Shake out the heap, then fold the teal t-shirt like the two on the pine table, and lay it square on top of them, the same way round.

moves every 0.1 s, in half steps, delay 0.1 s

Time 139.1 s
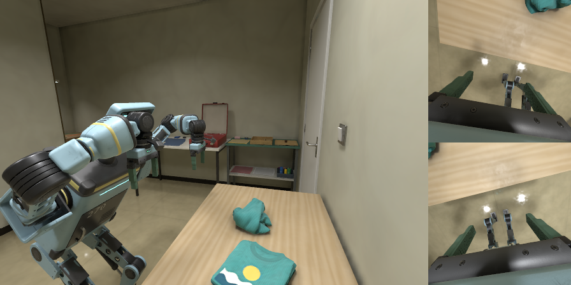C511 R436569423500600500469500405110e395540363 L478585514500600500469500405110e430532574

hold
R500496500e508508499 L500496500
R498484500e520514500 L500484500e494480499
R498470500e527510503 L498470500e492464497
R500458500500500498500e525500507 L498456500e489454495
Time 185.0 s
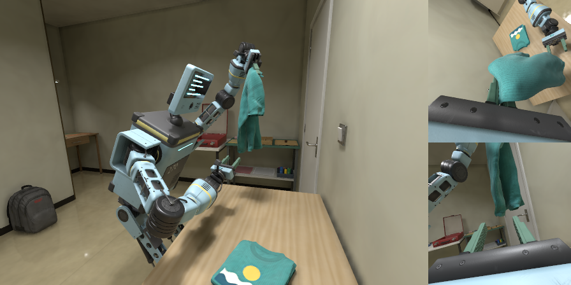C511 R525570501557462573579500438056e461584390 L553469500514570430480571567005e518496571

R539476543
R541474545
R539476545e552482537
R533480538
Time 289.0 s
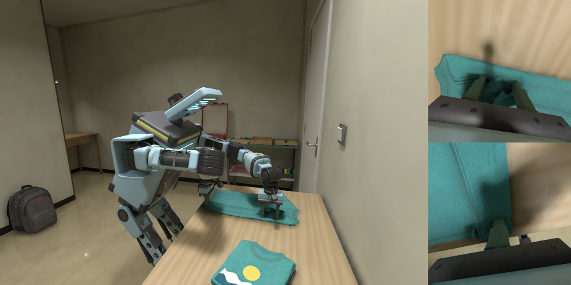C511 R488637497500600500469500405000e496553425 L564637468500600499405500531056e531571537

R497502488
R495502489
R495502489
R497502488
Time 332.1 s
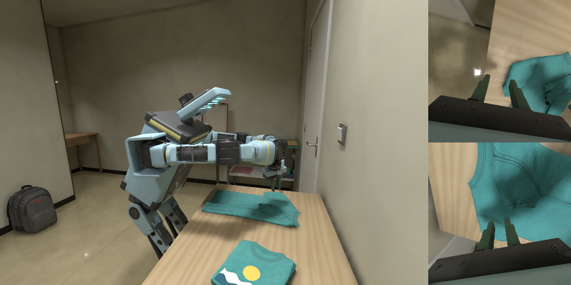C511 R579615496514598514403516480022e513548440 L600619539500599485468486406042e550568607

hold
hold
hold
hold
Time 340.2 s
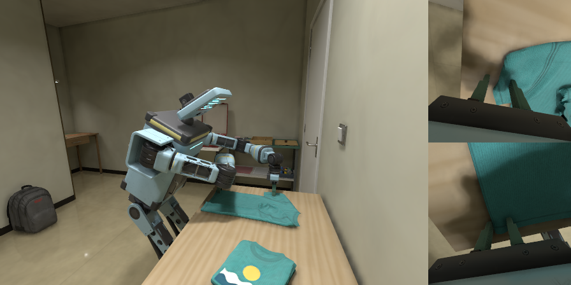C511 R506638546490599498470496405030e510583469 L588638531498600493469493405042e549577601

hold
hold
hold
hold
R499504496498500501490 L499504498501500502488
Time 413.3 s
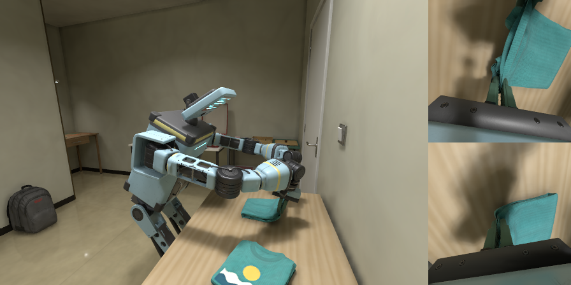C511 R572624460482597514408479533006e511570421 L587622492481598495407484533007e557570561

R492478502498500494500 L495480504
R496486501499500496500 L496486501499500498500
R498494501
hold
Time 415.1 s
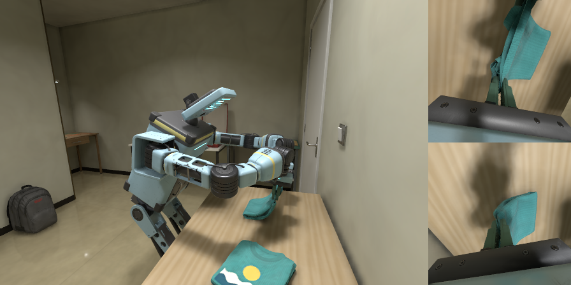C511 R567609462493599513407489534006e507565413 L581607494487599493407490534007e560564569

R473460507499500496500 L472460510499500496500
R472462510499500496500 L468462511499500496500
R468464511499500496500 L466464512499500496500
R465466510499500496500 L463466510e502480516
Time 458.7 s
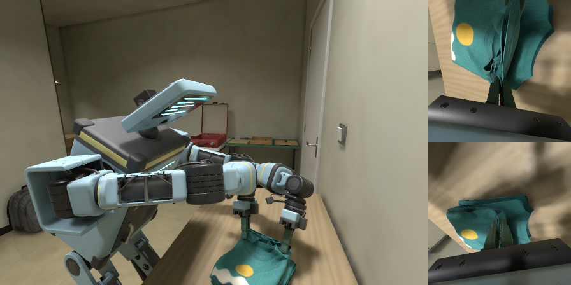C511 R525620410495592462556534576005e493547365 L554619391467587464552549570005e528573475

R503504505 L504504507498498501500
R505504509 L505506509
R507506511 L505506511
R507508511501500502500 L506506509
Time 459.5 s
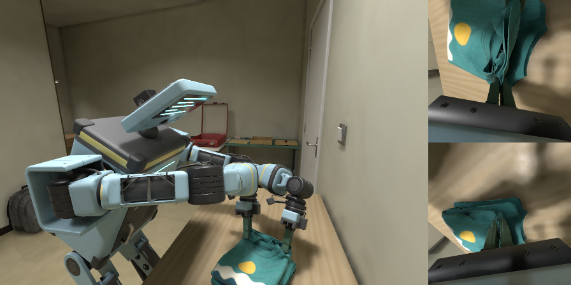C511 R527623414494592462555535576005e493550370 L556622394467586462551550570005e528575477

R504510507 L504512507498500501500
R503510505 L503510505
R503508503 L503508505
R502506501 L503506503
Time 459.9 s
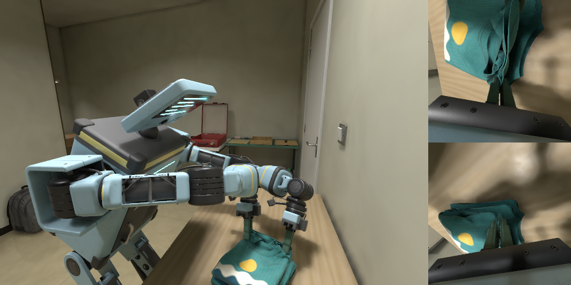C511 R528625415493592462555535576005e493551372 L557624396466586461550551570005e528576478

R501504502 L502504501
hold
hold
R502502499
hold
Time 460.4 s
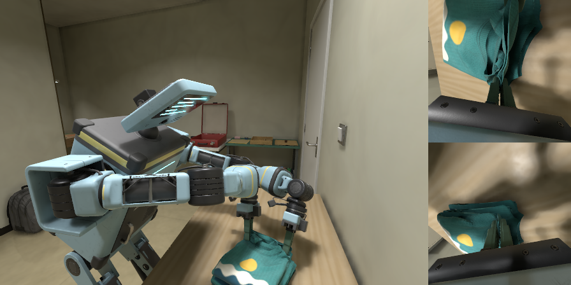C511 R529626415494592462555535576005e493552373 L557625396466586461550551570005e528577478

hold
hold
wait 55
R503500503501500498514 L503498503500502500515
R503498505503500497500 L503498505
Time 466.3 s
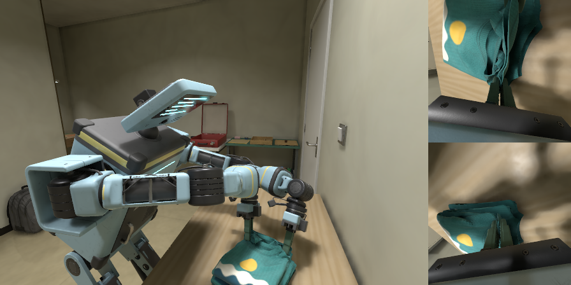C511 R529626415494592462555535576005e493552373 L557625396466586462550551570006e528577478

R506496507 L505496505
R505496505502500499500 L503496505
R503496503 L503496503
R501498502501500498500 L501500502
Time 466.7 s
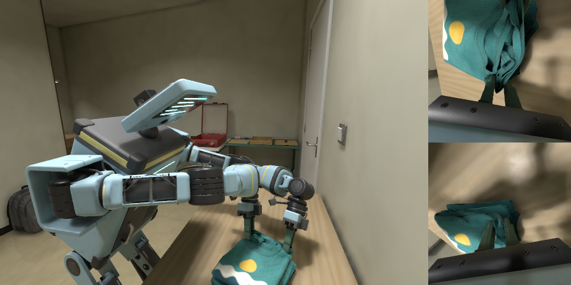C511 R530625417495593464556533576019e493552373 L558624397466586462551551569020e528576478

hold
R500500500500500500500
hold
hold
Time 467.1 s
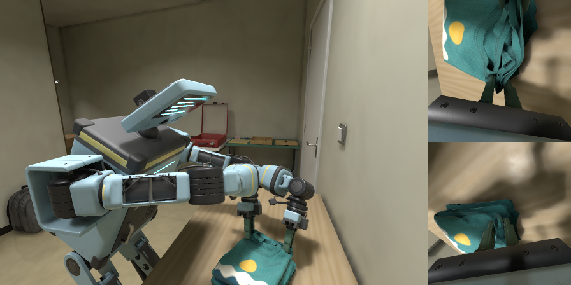C511 R530625417495593464556532576019e493551373 L558624397466586462551551569020e528576478

hold
R501500502 L501500502
R503500503502500499500 L503500505
R506500509503500497500e499508498 L506500509502500499500
R509500512505500497500e499514498 L509500510504500499500
R510500514505500497500e499516498 L509500512505500497500
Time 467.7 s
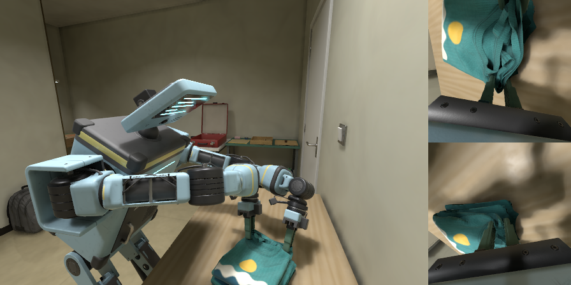C511 R531625418496594466556530577019e493552373 L559624399466586462551551570020e528576479

R510498514505500497500e500514500 L509500512505500497500
R510498514505498495500 L510500514503500497500
R510498516507498494500 L509496512503500497500
R510500516507500496500 L508500514505500497500
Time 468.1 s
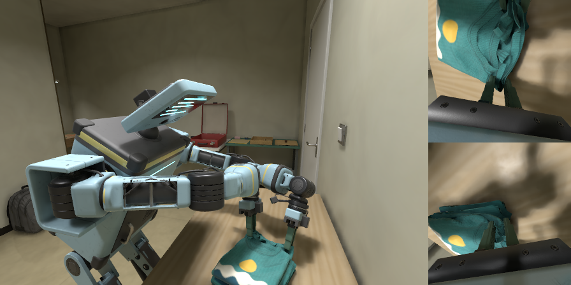C511 R533624421499595469557526578019e493555373 L561624401468588465552547571020e528575479

R510498516505500497500e499512504 L509498512505500497500
R510496514505500497500 L509496512503500497500
R509496510505500497500 L506494509503500497500
R506492507505500497500 L506494507
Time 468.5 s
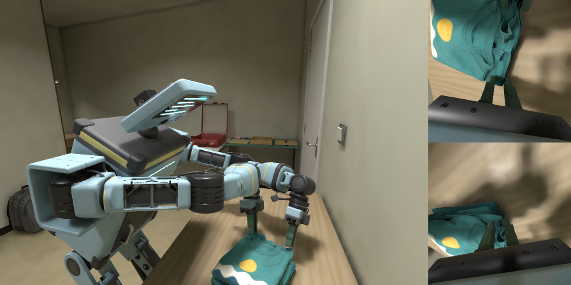C511 R535624424502596474557520579019e493556374 L563623404470590468553544573020e529574480

R503490505505500497500 L503490505
R503486505503500497500 L503486505
R503482505503500497500 L503484505502500499500e503484503
R503478505505500497500 L503480505
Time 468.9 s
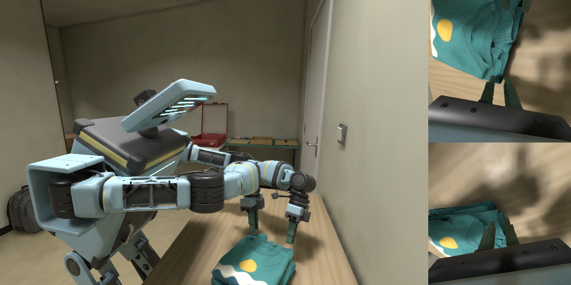C511 R536622425504597477558516580019e493555373 L564621405471590469553542573020e529572481

R503478503505500497500 L503478503
R501478504503500497500 L503478503
R501476502503500497500 L502478501
R501482502 L501482502
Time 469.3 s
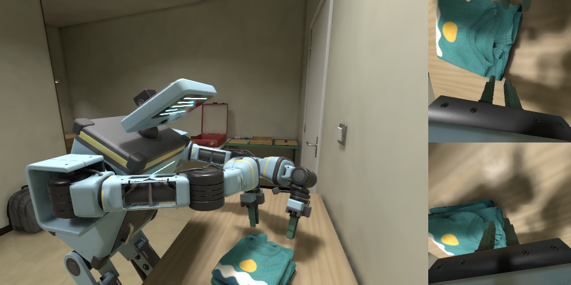C511 R537617426507598480558512580019e493553371 L565617406471591470554542573020e530569481

R502488499 L500490500
L500496500
hold
L500500500
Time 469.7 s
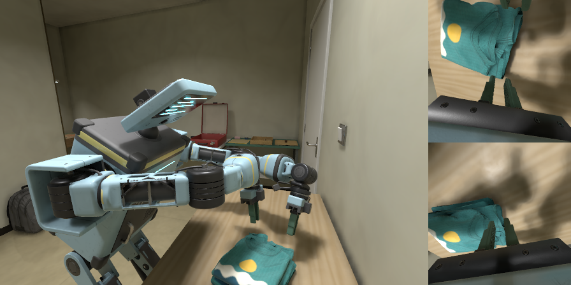C511 R537614426508598481558511581019e493551370 L565614406471591470553542573020e530568481

hold
R498500501500500500512 L500500500500500500503
R497500495 L497502497498500501500
R493502489502498499500 L492504492496500501500
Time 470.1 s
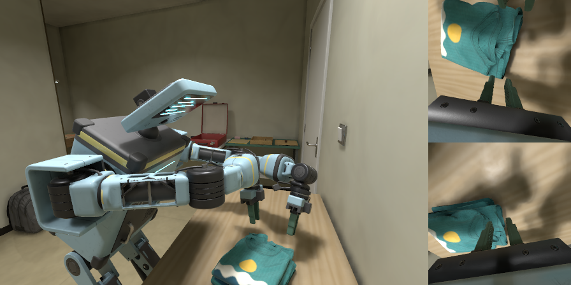C511 R537614426508598481558511581031e493551370 L565614406471591470553542573023e530568481

R489506482502494501500 L486510487493500504500
R486508477502492501500 L483512484489500507500
R485510475501492502500 L483512482488502507500
R486514477501492504500 L483514482486502508500
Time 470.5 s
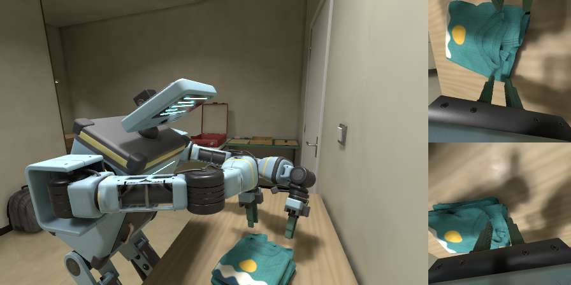C511 R534615422508598483555510583031e493551365 L562616403468588464552548571023e530571482

R487516481501492504500 L485516483486500508500
R487516483503494503500 L488518485488500507500
R489520482503498503500 L488516485488500507500
R490524484503500503500 L490518484490500509500
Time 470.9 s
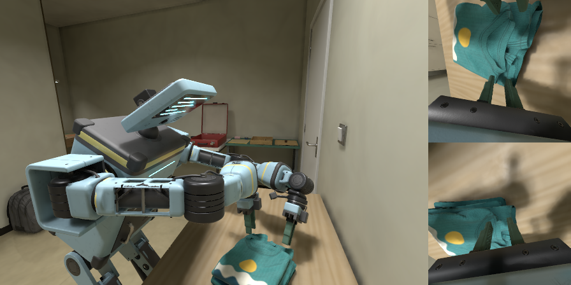C511 R531619418506599485550510586031e492553359 L558620400462581456549558565023e528576482

R493522489501500504500 L493514489491500506500
R497516495 L494510493495500503500
L497504497497500503500
R498502499
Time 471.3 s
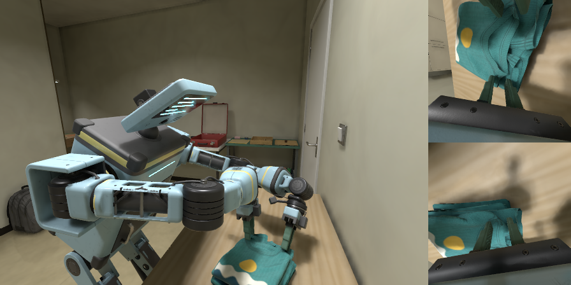C511 R530623416504599486550510586031e492555356 L557622397459577452547563561023e527579482

R499500498
hold
hold
hold
R502502501 L500504500
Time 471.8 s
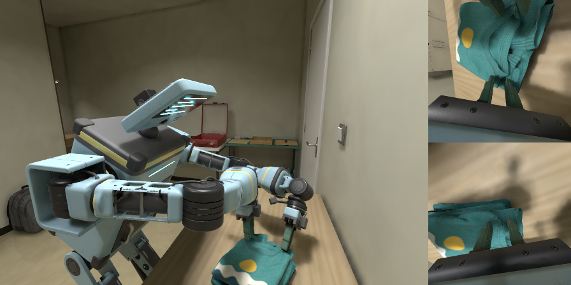C511 R530623416504599486550510586031e492555356 L557622397458577451546564561023e527579481

R502504501 L498508499
R502506501501500502500 L497510497
R502506501 L496508493
R502506499 L494506491
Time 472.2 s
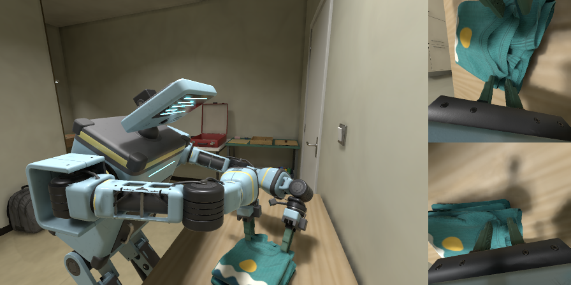C511 R530624416504599486550511586031e492556356 L556624397458577451546564561023e527580481

R500506500 L491506490
R500506500 L491506490500500500497
L493504489
R500502500 L494504493
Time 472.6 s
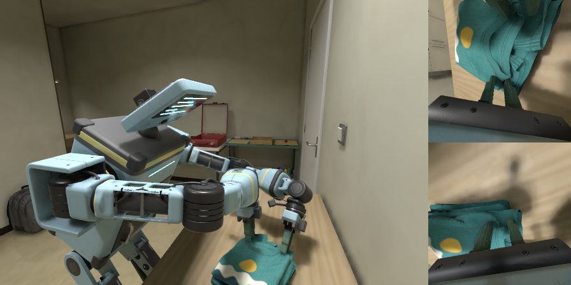C511 R530625416503599486550511586031e492557356 L555624395459577451546564561020e527580480

Le502496501
hold
hold
L499504498500500500503
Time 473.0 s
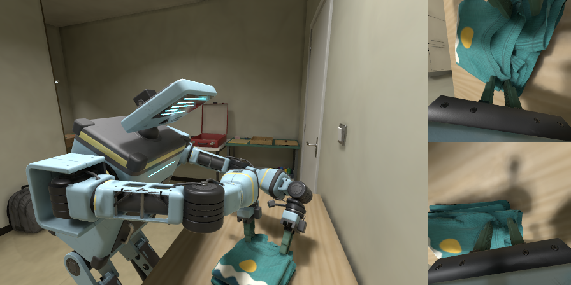C511 R530625416504599486550511586031e492557356 L555624395459577451547564561020e527580480

hold
hold
hold
L498504499500500500497
R502500499 L498504499500500500490
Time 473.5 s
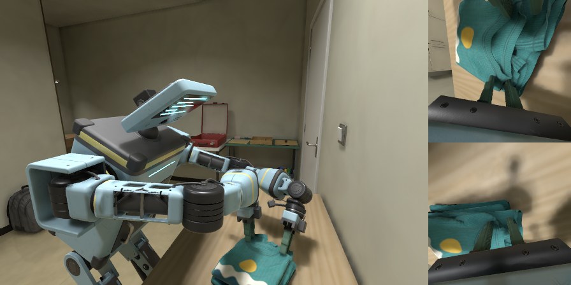C511 R530625416504599486550510586031e492557356 L555624394459577451547564561023e527580480

L500504500
R502500499 L500500500500500500509
L500500500
hold
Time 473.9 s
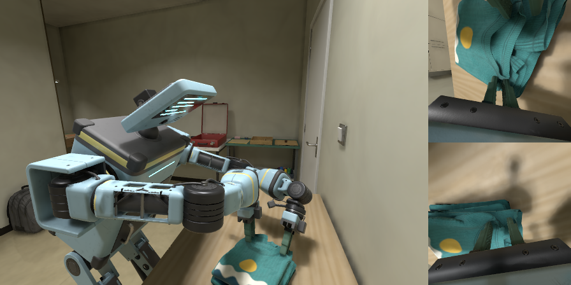C511 R531625416504599486550511586031e492557356 L555624394459577451547564561015e527580480

hold
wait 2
R500502500
hold
R500502500
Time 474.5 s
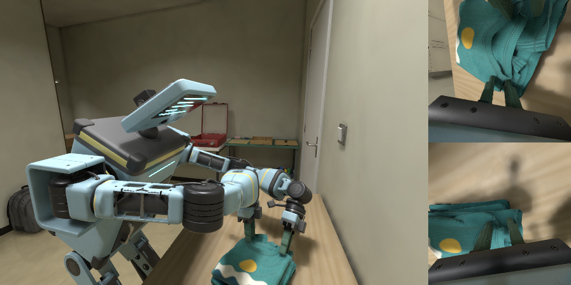C511 R531625416504599486550510586031e492557357 L554624394459577451547564561021e527580480

R500504500
hold
R501504498
hold
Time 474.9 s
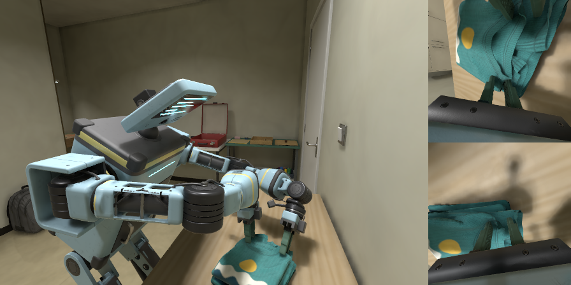C511 R531626416504599486550510586031e492557357 L554624394459577451547564561021e527580480

hold
R500502500
R500504500
R500504500
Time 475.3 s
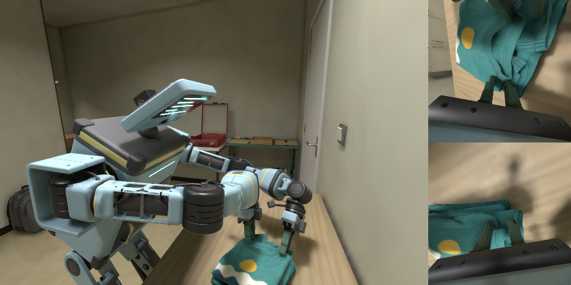C511 R531626416504599486550510586031e492558356 L554624394459577451547564561021e527580480

R502504499
hold
hold
hold
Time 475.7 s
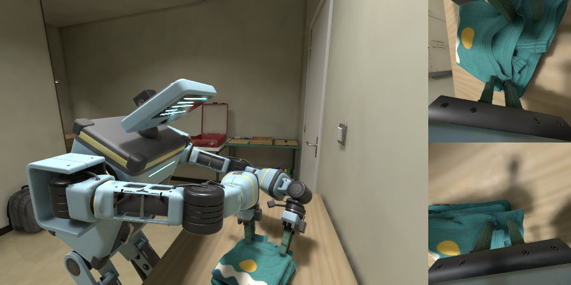C511 R531627416504599486550510586031e492558356 L554624394459577451547564561021e527580480

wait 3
R497500497501500498486 L502504501500500500491
R497500495505500497500 L502504499
R496500493505500497500 L499502498501500502497
R496500493505500497500
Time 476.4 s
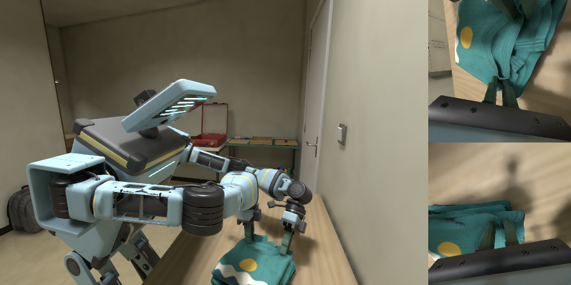C511 R530627415505599487550508586017e492558354 L555625394459577451547564561012e527580480

hold
R499500498
hold
hold
R499500496502500499491 L498500499499500498495
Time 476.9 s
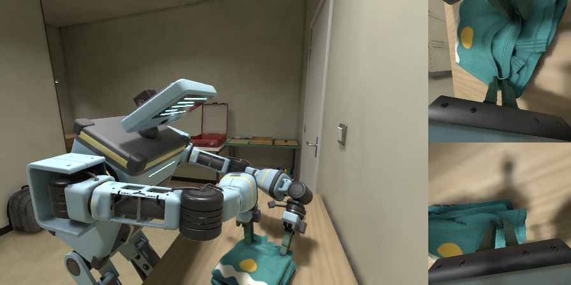C511 R530627414506599490550506586017e491558352 L555624394458577451546564561010e527580479

R497500495504500499491 L497500497499500498495
R496500493502500499493
R496500493502500499500 L499500498
R498500494502500499495
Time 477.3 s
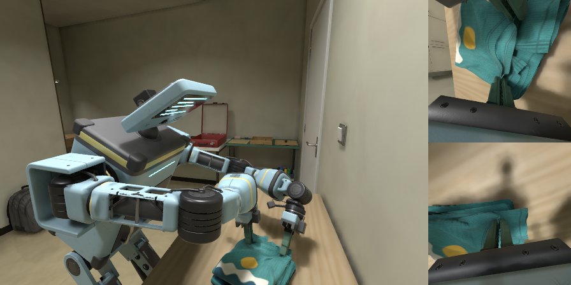C511 R529627413507599491550504586006e491558350 L554624394459577451547564561003e527580480

R499500498
hold
hold
R500502500
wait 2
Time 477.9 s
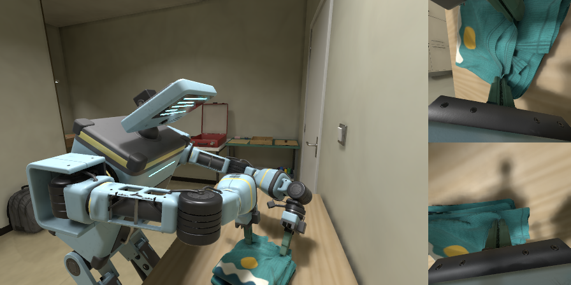C511 R529627413507599492550503586002e490558349 L554624394459577451547564561003e527580480

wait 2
R500496500498500501500 L500496500
R501490502497500503500 L502492501
R502484501493500504500 L503488503
R502482501493500504500 L503484503501500498500
